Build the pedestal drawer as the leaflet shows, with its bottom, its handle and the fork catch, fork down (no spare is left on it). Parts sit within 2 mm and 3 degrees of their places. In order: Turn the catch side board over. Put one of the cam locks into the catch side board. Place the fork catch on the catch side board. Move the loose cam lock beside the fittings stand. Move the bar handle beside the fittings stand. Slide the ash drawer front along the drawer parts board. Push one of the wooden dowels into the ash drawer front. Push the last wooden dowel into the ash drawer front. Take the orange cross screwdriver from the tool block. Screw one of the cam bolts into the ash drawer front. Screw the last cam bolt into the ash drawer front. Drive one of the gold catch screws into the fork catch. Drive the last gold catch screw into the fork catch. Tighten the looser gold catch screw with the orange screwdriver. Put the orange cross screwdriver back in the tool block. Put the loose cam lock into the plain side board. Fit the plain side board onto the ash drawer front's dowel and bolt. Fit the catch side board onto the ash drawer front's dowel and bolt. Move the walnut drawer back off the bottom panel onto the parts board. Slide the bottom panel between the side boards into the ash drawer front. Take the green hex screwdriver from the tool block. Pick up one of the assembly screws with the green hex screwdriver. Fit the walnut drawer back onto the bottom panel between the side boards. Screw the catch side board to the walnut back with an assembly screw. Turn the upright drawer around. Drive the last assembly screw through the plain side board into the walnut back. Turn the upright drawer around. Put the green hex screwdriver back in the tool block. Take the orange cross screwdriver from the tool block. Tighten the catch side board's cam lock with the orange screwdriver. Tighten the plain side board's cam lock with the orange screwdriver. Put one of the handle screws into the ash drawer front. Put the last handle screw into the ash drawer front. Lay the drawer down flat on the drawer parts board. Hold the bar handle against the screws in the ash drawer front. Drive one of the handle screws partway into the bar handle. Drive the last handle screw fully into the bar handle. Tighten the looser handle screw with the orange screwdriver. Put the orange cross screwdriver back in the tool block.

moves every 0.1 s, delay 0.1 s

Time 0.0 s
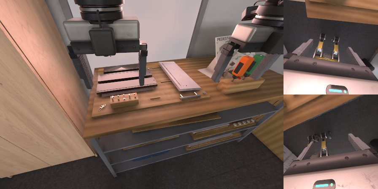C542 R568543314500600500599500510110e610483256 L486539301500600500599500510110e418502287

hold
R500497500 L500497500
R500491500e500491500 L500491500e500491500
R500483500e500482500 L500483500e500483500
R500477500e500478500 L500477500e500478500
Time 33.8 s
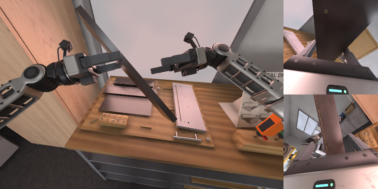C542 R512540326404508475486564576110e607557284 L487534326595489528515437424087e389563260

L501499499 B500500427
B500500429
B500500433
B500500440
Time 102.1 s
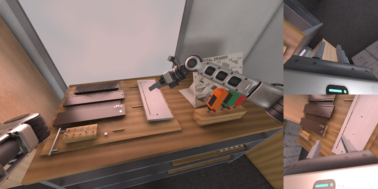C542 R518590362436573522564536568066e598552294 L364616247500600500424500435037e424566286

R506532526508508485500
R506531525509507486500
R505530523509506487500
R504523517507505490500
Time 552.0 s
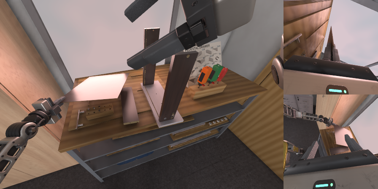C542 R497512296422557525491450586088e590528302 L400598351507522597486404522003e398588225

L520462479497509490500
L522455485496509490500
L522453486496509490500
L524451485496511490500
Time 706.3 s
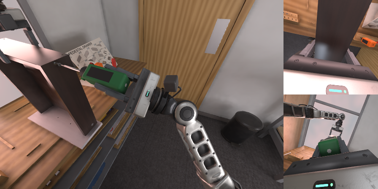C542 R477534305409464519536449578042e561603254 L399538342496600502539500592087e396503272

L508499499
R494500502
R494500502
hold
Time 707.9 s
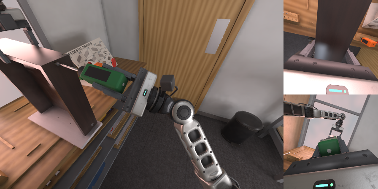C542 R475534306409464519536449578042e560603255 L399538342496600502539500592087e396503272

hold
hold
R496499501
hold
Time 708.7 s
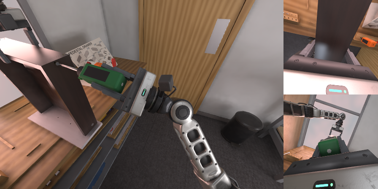C542 R475534306409464519536448577042e560603256 L399538342496600502539500592087e396503272

R496499502
L507499499
hold
R496500501
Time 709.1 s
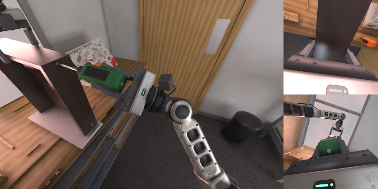C542 R475534306409464519536448578042e560603256 L399538342496600502539500592087e396503272

hold
R495500502
hold
hold
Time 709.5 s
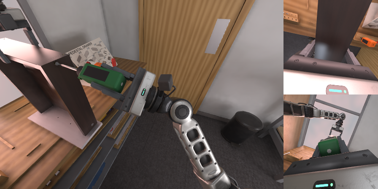C542 R474534306409464518536448577042e560603256 L399538342496600502539500592087e396503272

hold
hold
R495500502
hold
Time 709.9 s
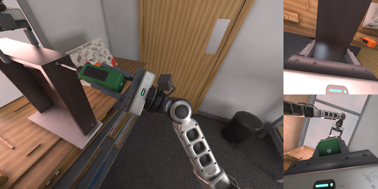C542 R474534306409464519536448577042e560603256 L399538342496600502539500592087e396503272

hold
hold
R495499502
hold
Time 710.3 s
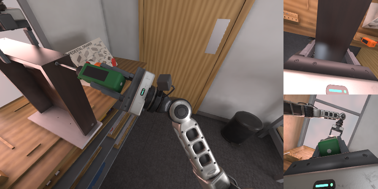C542 R474534306409464518536448577042e559603256 L399538342496600502539500592087e396503272

hold
hold
R495500502
hold
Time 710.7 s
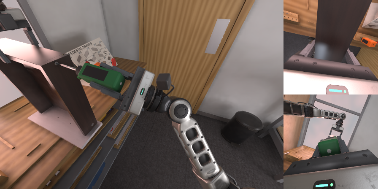C542 R474534306408464518536448577042e559603257 L399538342496600502539500592087e396503272

hold
hold
hold
R495500502
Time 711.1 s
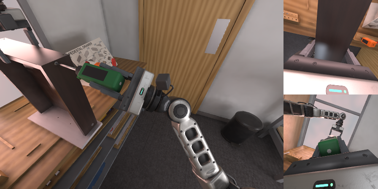C542 R473534307409464518536448577042e559603257 L399538342496600502539500592087e396503272

hold
hold
hold
hold
R495499502
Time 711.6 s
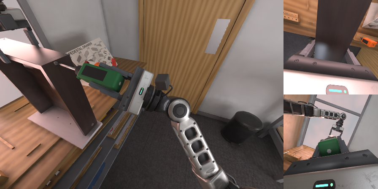C542 R473534307408464518536446576042e559603257 L399538342496600502539500592087e396503272

L507499499500502498500
R495500502
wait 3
R494500502
hold
hold
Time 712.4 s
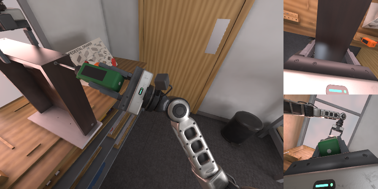C542 R473534307408464518536447576042e559603257 L399538342496600502539500592087e396503272

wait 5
R495499502 L506499499
R496499502 L505499499500501499500
R498498501 L503499499
R500497500 L501499499500500500500
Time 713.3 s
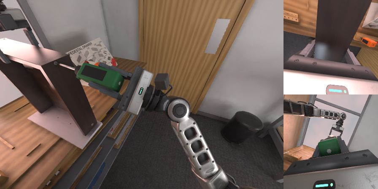C542 R473534307408465518536447577042e559603257 L399538342496600501539500592087e396503272

R503497498 L500499499
R508497496
R518498492e508503488
R527498488e516504483
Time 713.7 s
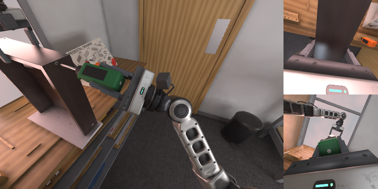C542 R475534306408465519536448578042e560603256 L400538342496600502540500592087e396502271

R535499484e525503479 L495499500
R531501486e526501481 L498497500
R524500490e520499485 L499493500
R515500493e513499490 L499489499
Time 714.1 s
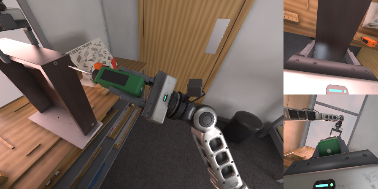C542 R488534300409464519536451579042e568604249 L399538342496600502540500592087e396503272

R507500496e506499495 L500485498
R503499497e501500499 L502481498
L504480498501500501500
L504477499502499501500
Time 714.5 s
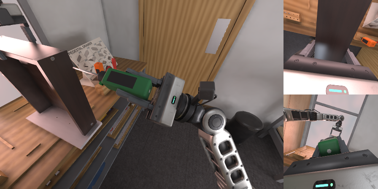C542 R490534299409464519536450579042e572603246 L399534341497600500539501592087e398501272

L502482499502495501500
L501489498502490501500
L501493498501485501500
L501492498501480500500
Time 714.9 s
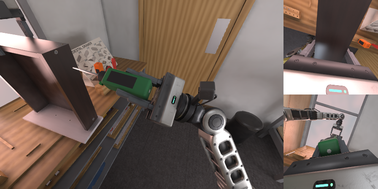C542 R490534299409464519536450579042e572603246 L399531342497600502528499596087e399500272

L502492498501474500500
L502492498502470500500
L502492498502469501500
L501492498502469501500e502495498
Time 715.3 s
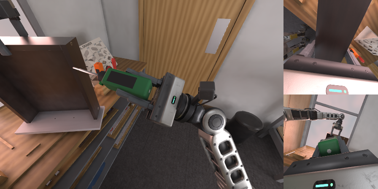C542 R490534299409464519536450579042e572603246 L399531342497600502484498599087e399500272

L501492498502468500500e502495499
L502492498502468500500e502496499
L502492498501469500500e503497499
L501492498501469500500e503497499
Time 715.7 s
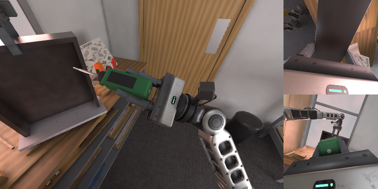C542 R490534299409464519536450579042e572604246 L400531342497600502438496578087e399499272

L501493498502469500500e502495498
L502492498502468501500e502496498
L502491498502468501500e503495498
L501492498502468500500e502495498
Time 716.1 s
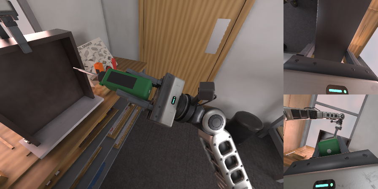C542 R490534299409464519536450579042e572604246 L400532342496600502407496537087e399499272

L501492498502469500500e502496499
L501492499502469500500e503496499
L501492498502469500500e503496499
L502492498501468500500e503496499
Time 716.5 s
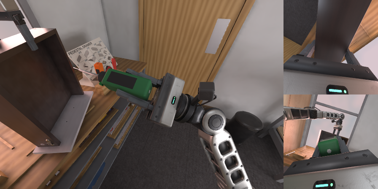C542 R490534299409464519536450579042e572603246 L399532342497600502402497480087e400497271

L502491498501468500500e503496499
L502492498502468500500e503495498
L501492498502469501500e503496497
L501491498502469501500e502496498
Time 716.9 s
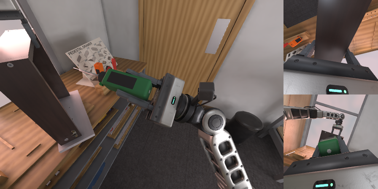C542 R490534299409464519536450579042e572603246 L400532342496600502425498433087e400497271

L501491498501473500500e503496499
L501492498501478500500e503497498
L502492498501484500500e503497498
L502492498502489501500e501496498
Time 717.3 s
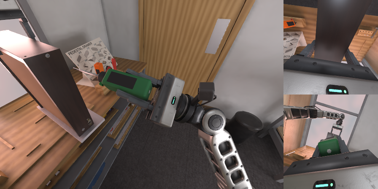C542 R490534299409464519536450579042e572603246 L399532341497600501455499411087e401496271

L501495498501495501500e500498498
L500498498e499500498
L500502498500500500500e499501498
L500504499500499500500e499502498
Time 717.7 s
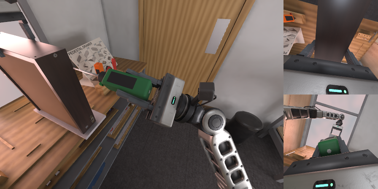C542 R490534299409464519536450579042e572603246 L399534342496600502459500409087e400496270

L501503499e498503498
L501501499e498502497
L501498498501500501500e499499498
L501496498e500498498
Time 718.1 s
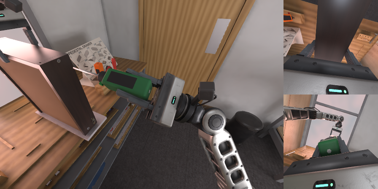C542 R490534299409464519536450579042e572604246 L399538342496600502460500408087e398498270

Le500499499
L500503499500499500523
hold
hold
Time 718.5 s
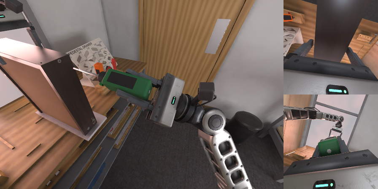C542 R490534299409464519536450579042e572604246 L399538342497600502461500408110e397499271

hold
L500500500
L501494499
L501487499
